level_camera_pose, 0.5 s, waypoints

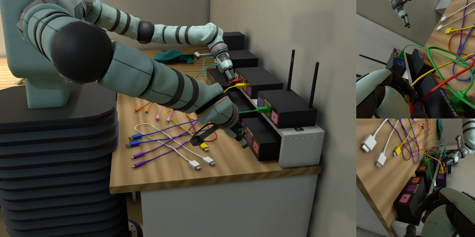R 161 411 726, 62 79 -1, 2 0 100, 8, tips 15 24 90, 15 54 91, 5 36 62. L 183 408 1154, 30 95 -6, -23 13 96, 0, tips 16 -30 90, 16 -42 92, 6 -38 52. Base. Camera 531, -1 43 90, 100 2 0
R540603432562579499502500600008t500500500i500500500m500500500 L546602538530595494477513596000t500500500i500500500m500500500 B500500500

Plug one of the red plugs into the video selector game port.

R540603432562579499502500600009t499499500 L548602539530595494477513596000t501487493i503513491m500500501
